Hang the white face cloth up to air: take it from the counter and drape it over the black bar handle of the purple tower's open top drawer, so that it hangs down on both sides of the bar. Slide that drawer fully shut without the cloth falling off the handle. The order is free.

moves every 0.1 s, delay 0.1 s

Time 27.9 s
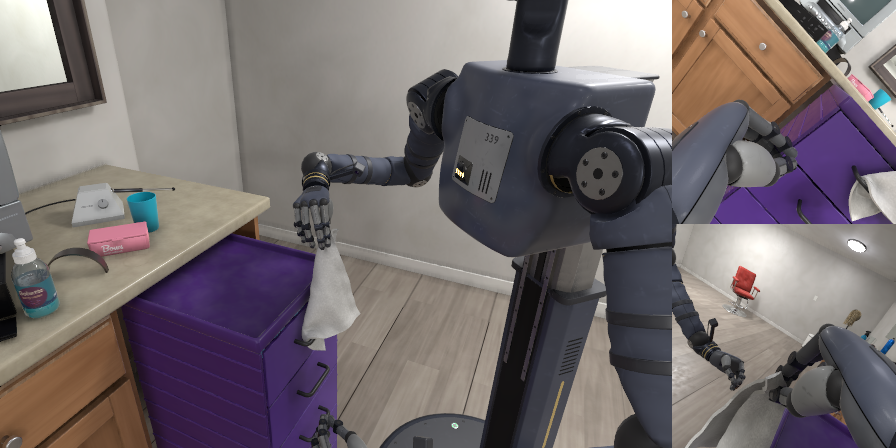C527 R496612459512581442486443419000t515536625i521551626m508551627r488547621l472549609e556603546 L499667392467509594594504533000t515456624i521446626m504450625r487449622l472447609e596616338

hold
hold
hold
hold
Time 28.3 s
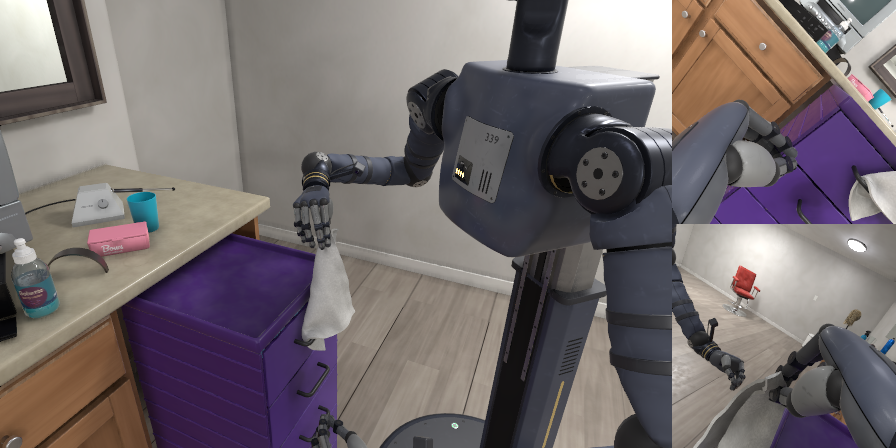C527 R496612459512581442486444419000t515536625i521551626m508551627r488547621l472549609e556603546 L499667392467509594594504533000t515456624i521446626m504450625r487449622l472447609e596616338

hold
hold
hold
hold
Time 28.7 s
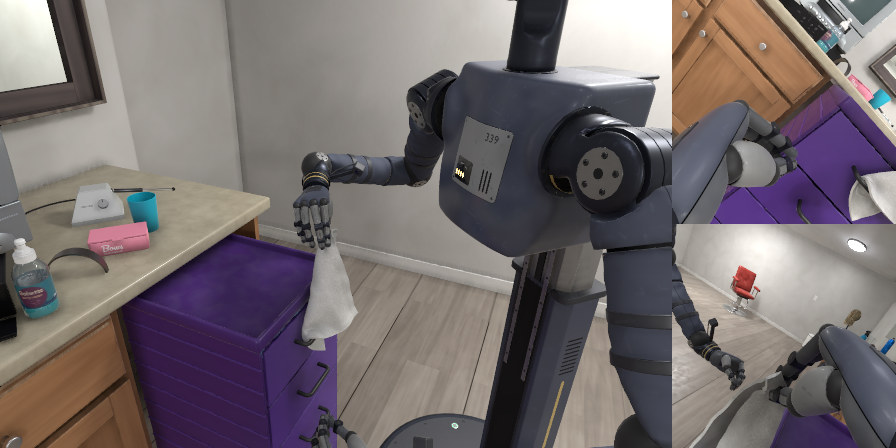C527 R496612459512581442486444419000t515536625i521551626m508551627r488547621l472549609e556603546 L499667392467509594594504533000t515456624i521446626m504450625r487449622l472447609e596616338

hold
hold
hold
hold
hold
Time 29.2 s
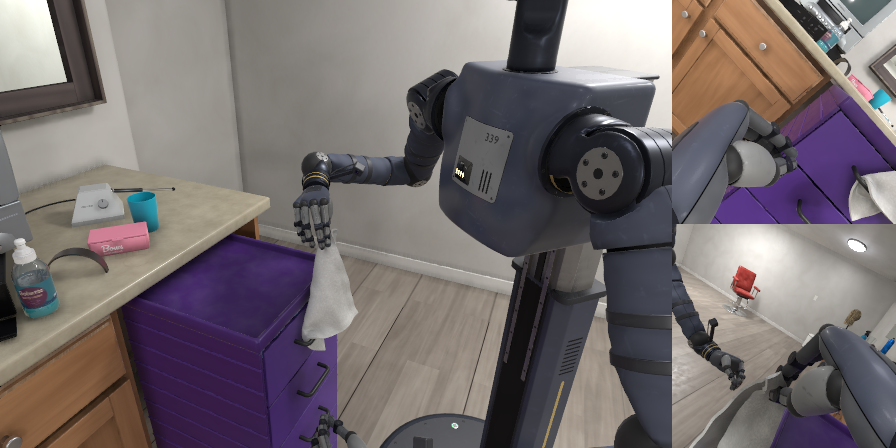C527 R496612459512581442486444419000t515536625i521551626m508551627r488547621l472549609e556603546 L499667392467509594594504533000t515456624i521446626m504450625r487449622l472447609e596616338

hold
hold
hold
hold
hold
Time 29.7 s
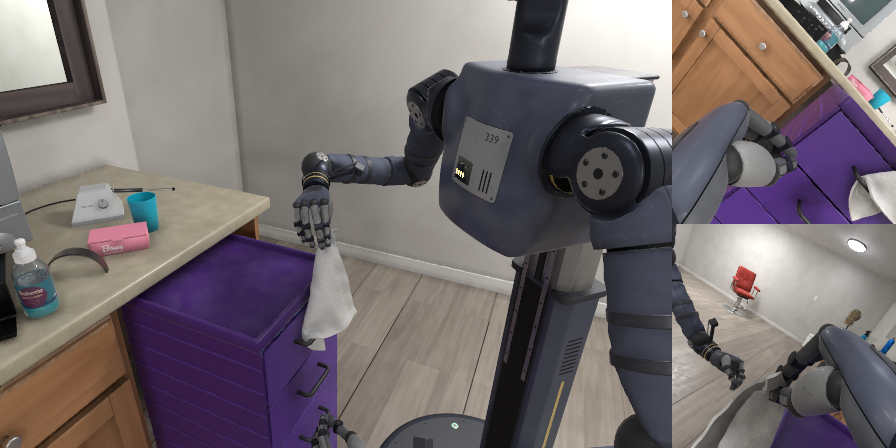C527 R496612459512581442486444419000t515536625i521551626m508551627r488547621l472549609e556603546 L499667392467509594594504533000t515456624i521446626m504450625r487449622l472447609e596616338

hold
hold
hold
hold
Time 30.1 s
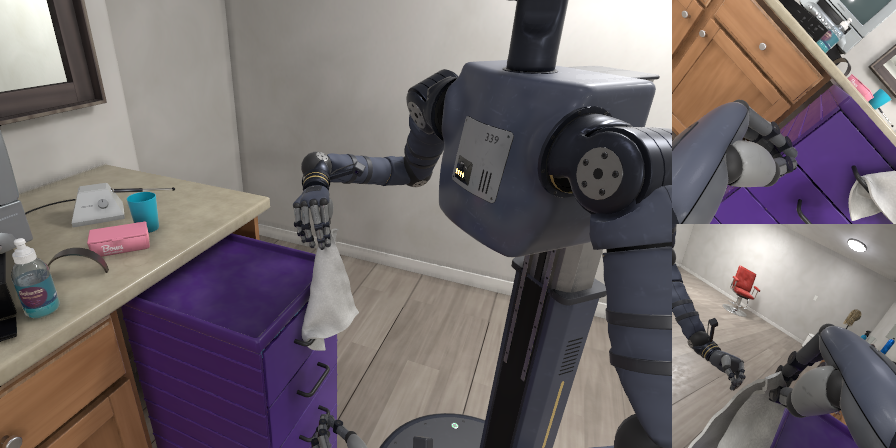C527 R496612459512581442486444419000t515536625i521551626m508551627r488547621l472549609e556603546 L499667392467509594594504533000t515456624i521446626m504450625r487449622l472447609e596616338

hold
hold
hold
hold
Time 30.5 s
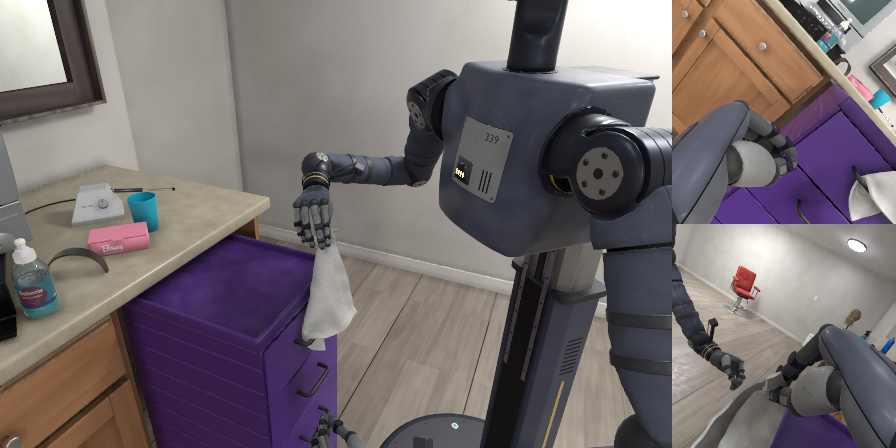C527 R496612459512581442486444419000t515536625i521551626m508551627r488547621l472549609e556603546 L499667392467509594594504533000t515456624i521446626m504450625r487449622l472447609e596616338

hold
hold
hold
hold
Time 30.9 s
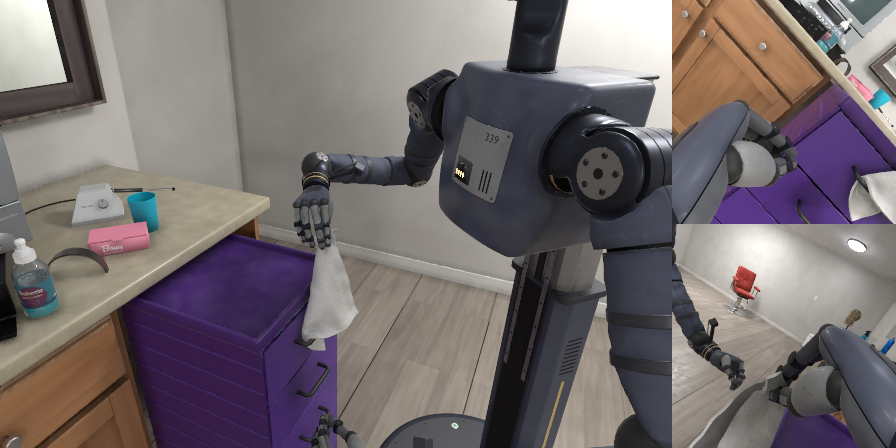C527 R496612459512581442486444419000t515536625i521551626m508551627r488547621l472549609e556603546 L499667392467509594594504533000t515456624i521446626m504450625r487449622l472447609e596616338

hold
hold
hold
hold
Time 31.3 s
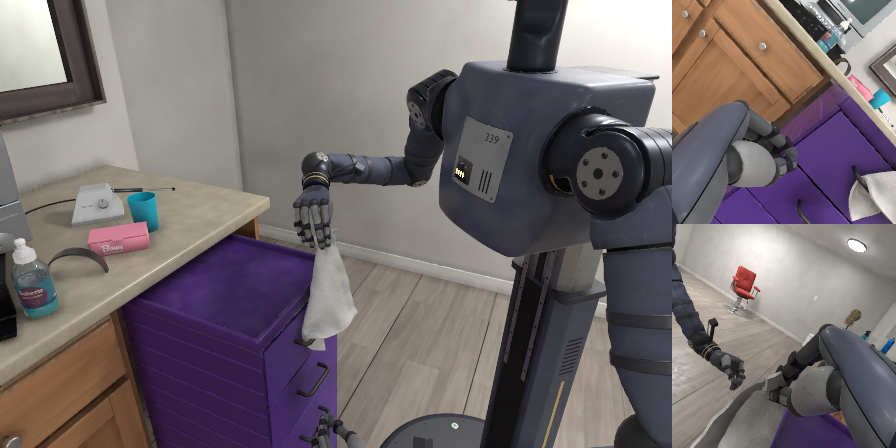C527 R496612459512581442486444419000t515536625i521551626m508551627r488547621l472549609e556603546 L499667392467509594594504533000t515456624i521446626m504450625r487449622l472447609e596616338

L502503513500499499500
L504506528
L505508540500498499500
L506509546499497498500
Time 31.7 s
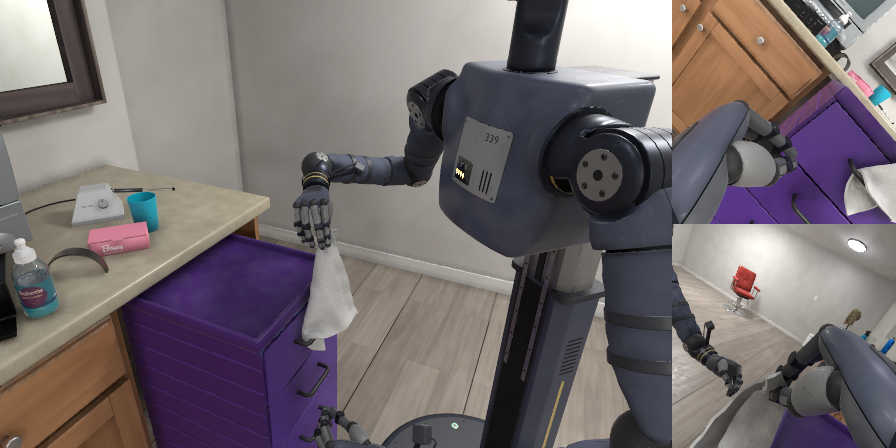C527 R496612459512581442486444419000t515536625i521551626m508551627r488547621l472549609e556603546 L500669400466509594594503534000t515456624i521446626m504450625r487449622l472447609e596618341

L507510549499497498500
L506509549499497498500
L503508548499497498500
L499505546499498499500
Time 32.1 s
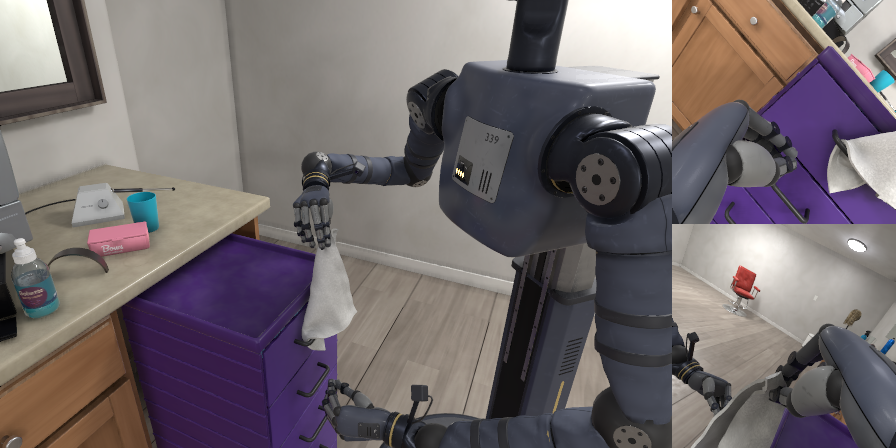C527 R496612459512581442486444419000t515536625i521551626m508551627r488547621l472549609e556603546 L502673421462511592592501538000t515456624i521446626m504450625r487449622l472447609e600624356

L494501542
L490498538
L488496534
L486495532
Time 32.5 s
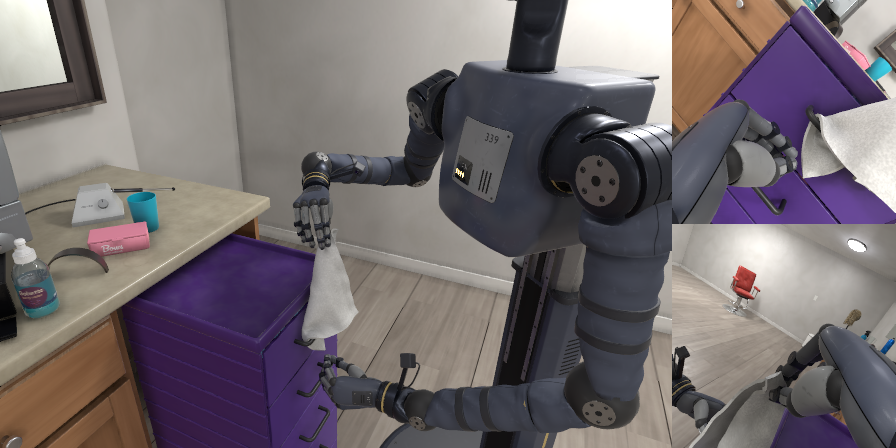C527 R496612459512581442486444419000t515536625i521551626m508551627r488547621l472549609e556603546 L499673439461512591592501540000t515456624i521446626m504450625r487449622l472447609e598627371

L487495526
L488495519
L488495513
L489496510t500491497i499505498m500503499r500504500l500504500
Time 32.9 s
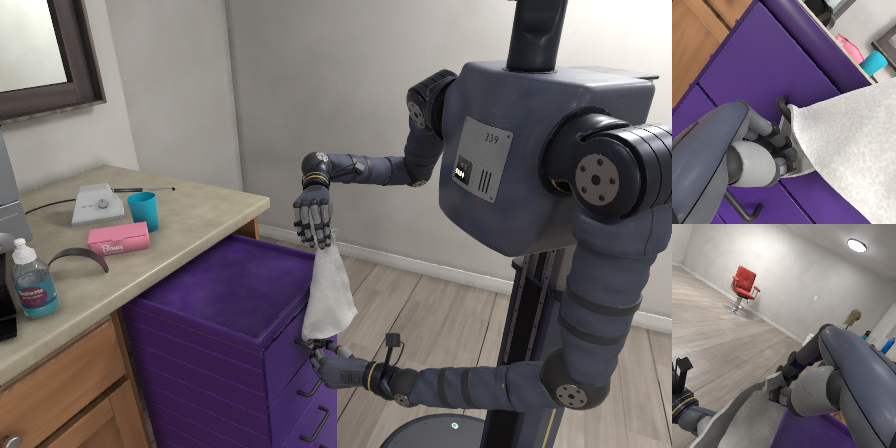C527 R496612459512581442486444419000t515536625i521551626m508551627r488547621l472549609e556603546 L493671450461512591592501539000t515456624i521446626m504450625r487449622l472447609e593628380

L491499506t502480491i499511495m501506497
R501501499 L493500504t504470484i499517492m501508495
R501506497500500501500 L496503502498499499500m501508496
R502512494500499502500 L497505502496499498500i496514493
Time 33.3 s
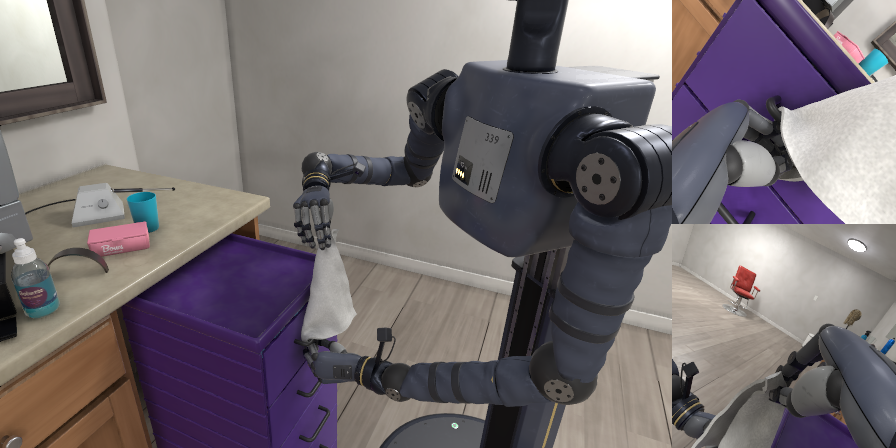C527 R496612458512581442487444419000t515536625i521551626m508551627r488547621l472549609e556603546 L490671452461512591592500540000t515449622i525450624m504452624r487453622l472451609e590628383

R502515493500498502500 L498509501494500497500t503483490i494507496
R502516493500498502500 L498512500493500497500t503486492m500503498
R501516493500499502500 L498514500492500496500i498508496
R502515493500499502500 L498515501491500496500t505487492
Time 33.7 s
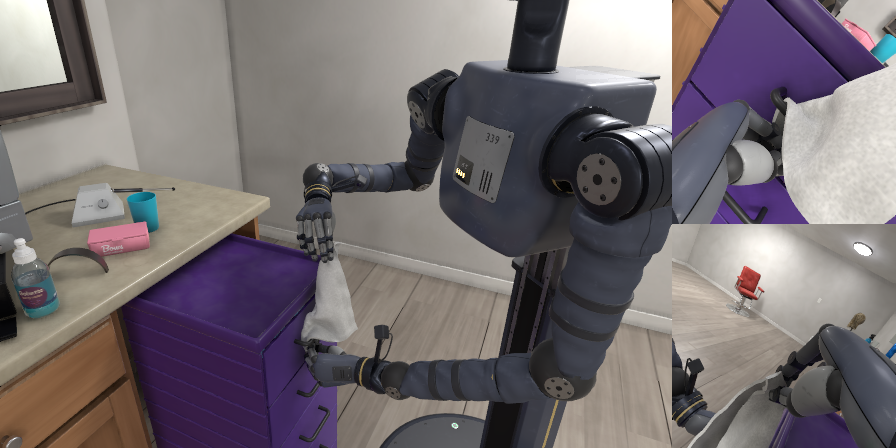C527 R497619455511581443490443418000t515536625i521551626m508551627r488547621l472549609e557605544 L490676452461522589592500540000t513441618i521453622m505458620r487453622l472451609e590628384

R502515493500499502500 L499514501491500497500m500499502
R502515493500499502500 L499515501492500496500
R502515493500498502500 L499515501492500496500
R502515493500498502500 L499515500491500496500
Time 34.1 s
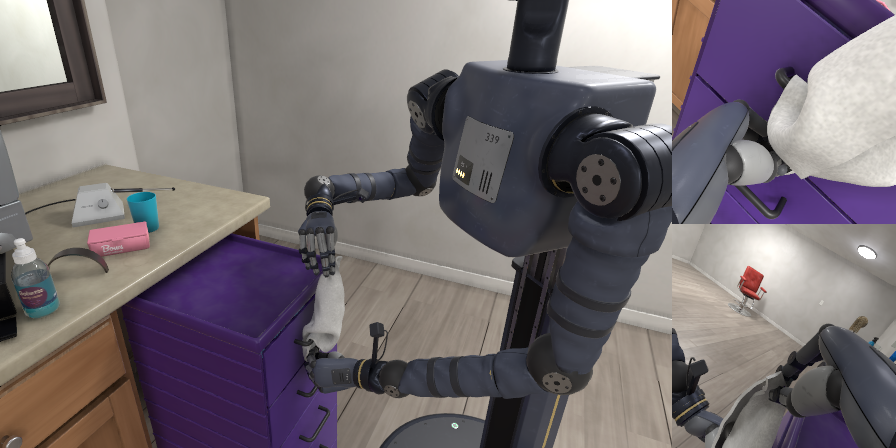C527 R498626452509581443494443418000t515536625i521551626m508551627r488547621l472549609e558608541 L490682452462536586592500540000t513442618i520454622m505459619r487453622l472451609e590628387

R502514493500499502500 L499514501492500497500
R502513494500499502500 L499511501493500497500
R501508497 L499507501
Le497501497
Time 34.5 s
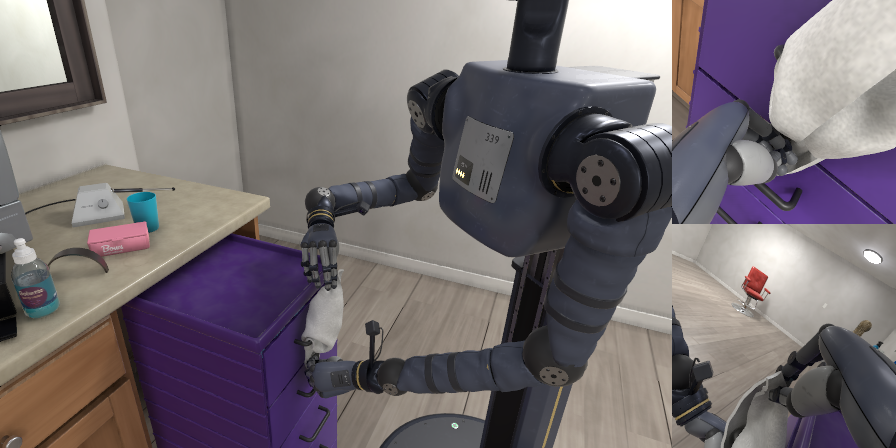C527 R499632449508582443497443418000t515536625i521551626m508551627r488547621l472549609e559610538 L490688452464546581592500540000t513441618i520454622m505459619r487453622l472451609e590627391

hold
L499500500
hold
R500500500 L500500498
L505499490502501501500
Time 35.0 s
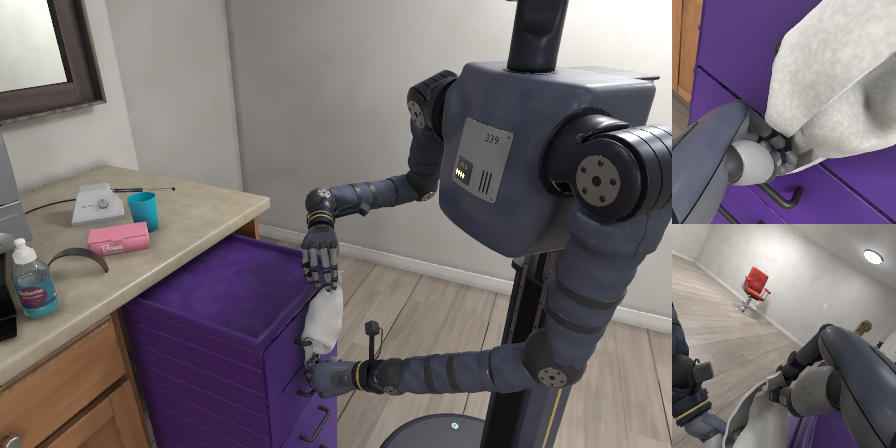C527 R499632449508582443497443418000t515536625i521551626m508551627r488547621l472549609e559610538 L490688452464547581592500540000t513441618i520454622m505459619r487453622l472451609e589628390

L511497482503501502500
L515497476504501502500
R502501499 L517497475505501502500
R508506496501502504500 L515496474505501502500
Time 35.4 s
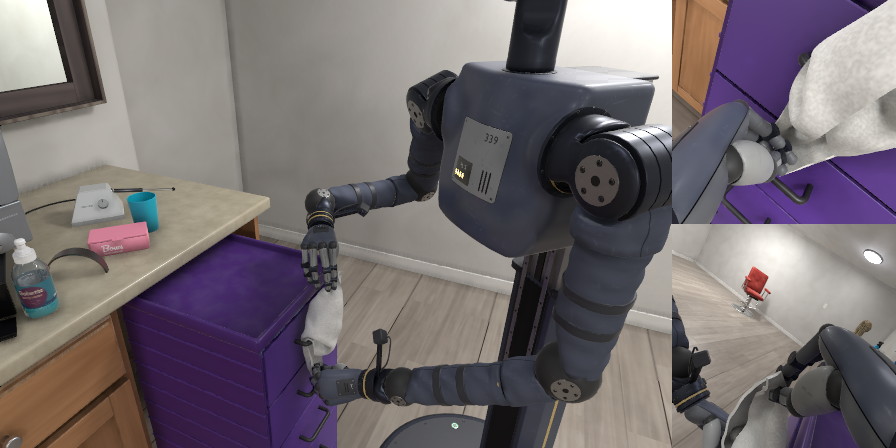C527 R499632449508582443497443418000t515536625i521551626m508551627r488547621l472549609e559610538 L494688445464543583592501539000t513441618i520454622m505459619r487453622l472451609e593628382

R515513492502503507500 L514495474505501502500t505487493m500498502l500499500
R519516489503504509500 L511493471505501503500t504500499i500498501m499491504r499492501l498492502
R519517489503505510500 L508491468505501503500t503519505i500485503m499473507r499481502l497480502
R518519490502505511500 L503488462506502503500t500541507i501468504m498463507r498470500l500473501
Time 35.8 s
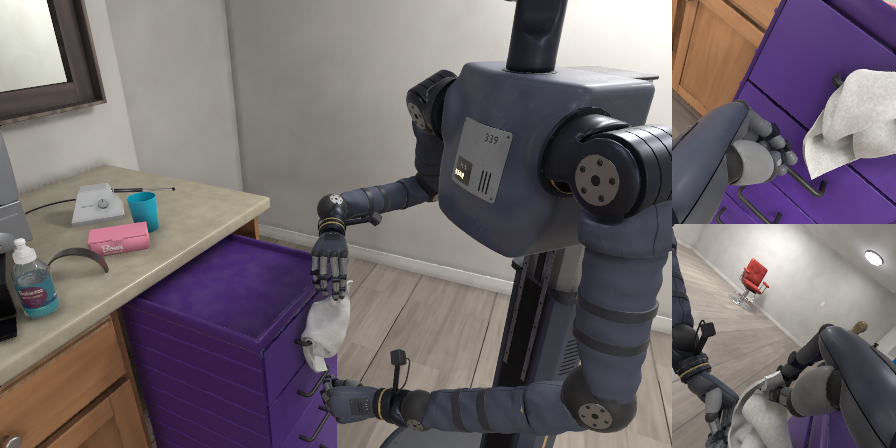C527 R504637446499583445499445417000t515536626i521551626m508551627r488547621l472549609e567610536 L500685434464536586592501538000t513441618i520454622m505459619r487451622l471449610e597627368

R515520491503505511500 L499486457507502503500t500541508m498467508r501479500l503476498
R512522492503504509500 L496484455507502503500t499541509i502469507m498470510r502491498l503486498
R509525494503503508500 L495483455507502504500t498540509i503470508m498472510r502494499
R506527496503503507500 L494483455508502504500t498539509i502470508
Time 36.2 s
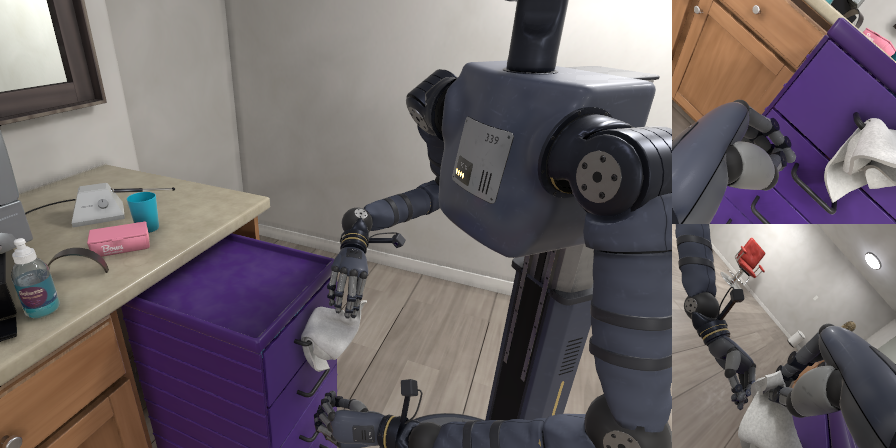C527 R510646442482584449501448414000t515536626i521551626m508551627r488547621l472549609e580610532 L500679416465526590593502536000t514441614i521452618m505455614r487424622l472419610e595622350

R504527497503503507500 L494484456507502503500i502471507m497472511l500499500
R502526498504503507500 L495484458506501503500t497537508i502471507m497472512
R502526498504503506500 L496485462506501503500t497537508i501478505
R502523498503503506500 L497489472505501502500t500518501i499494500m499488503
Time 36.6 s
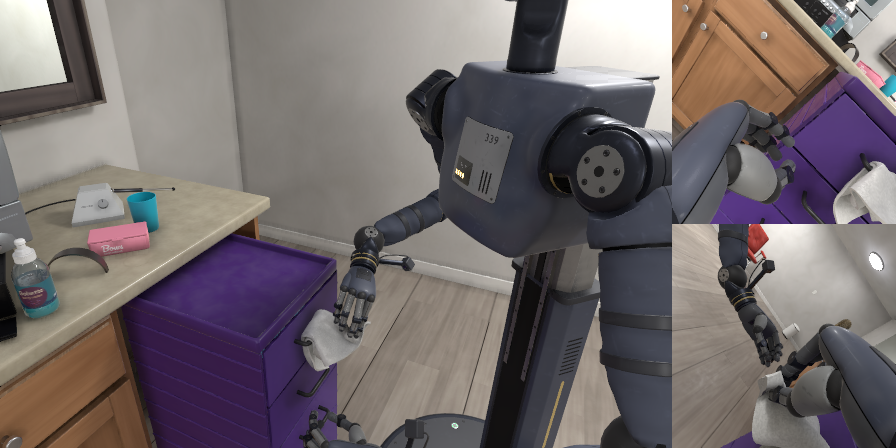C527 R512657441470584454502453412000t515536626i521551626m508551627r488547621l472549609e586610527 L497671396466515593594503534026t513470621i524425627m502432623r488419622l472417609e591616336

R501518498502502505500 L497493481503501502500t502510501m500492501
R501510499 L499497491i499499499
R500503500 L499499498501500500500t501501501
L500500501i499500499m501499500
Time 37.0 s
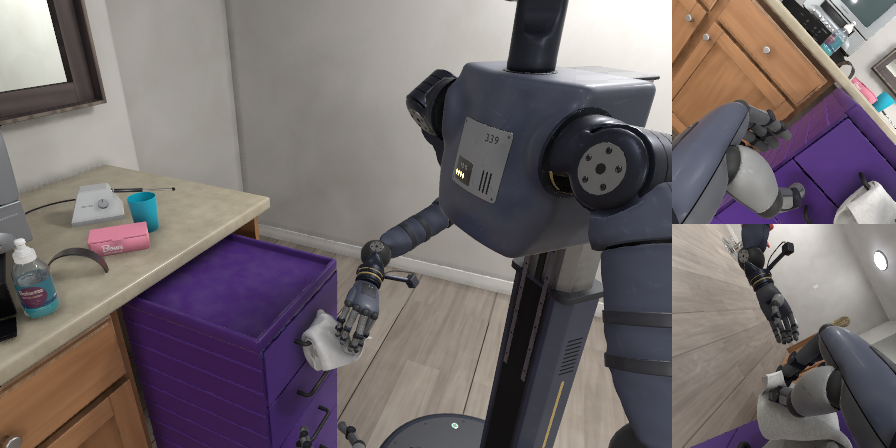C527 R512665440464583458503456410000t515536626i521551626m508551627r488547621l472549609e588611524 L496667387467509594594504533052t514487623i523419627m502420626r488419622l472417609e589612332

hold
R500500500 Lt501500501m501500500
Li499500499m501500500
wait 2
Rt504536483i498481491m497487493 Lt500499500
Rt502523490i500491496m496496496r499508502l498507501
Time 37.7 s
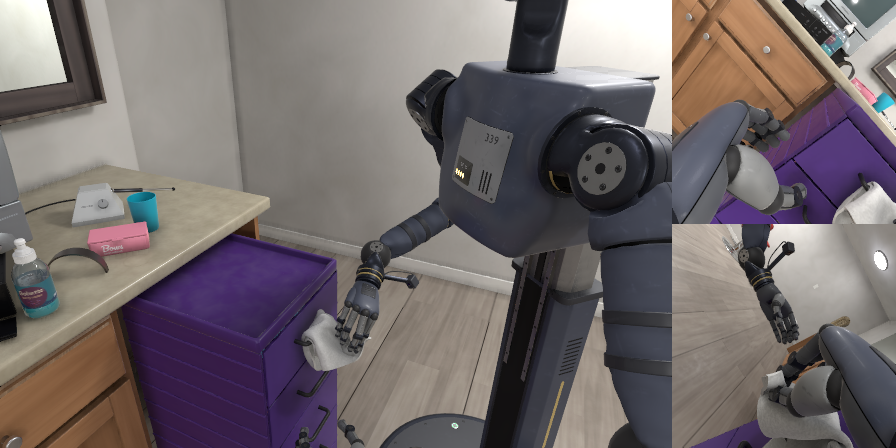C527 R512665440464583458503456410000t515536626i521551626m508551627r488547621l472549609e588611524 L496667387467509594594503533052t515487624i521420625m504420626r488419622l472417609e589613332

Rt500497499i500511501m497512499r499521502l498521502
Rt499480499i499525499m498527500r499530501l500528500
Rt500475499i499524499m500521499r501519499
Rm500512498
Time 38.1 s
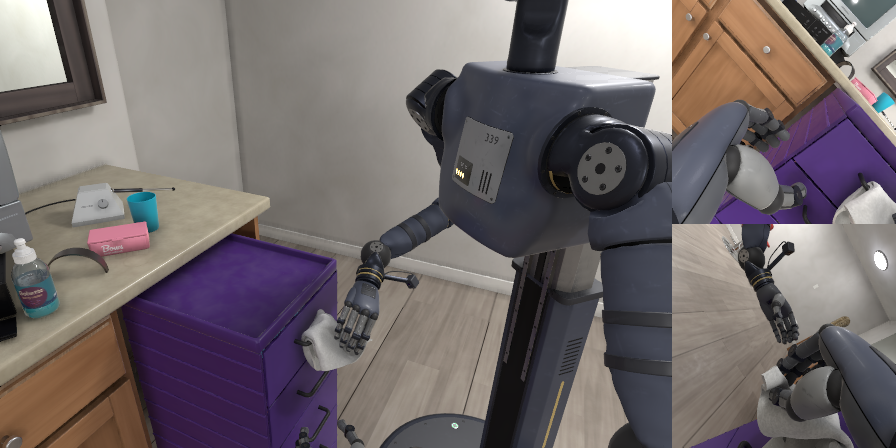C527 R512665440464583458503456410017t515532625i522562626m504564627r486568623l470569611e588611524 L496667387467509594594503533052t515487624i521420625m504420626r488419622l472417609e589613332

Rt500493500i500507500m500506499r501505499l501506499
hold
hold
Rt500501500
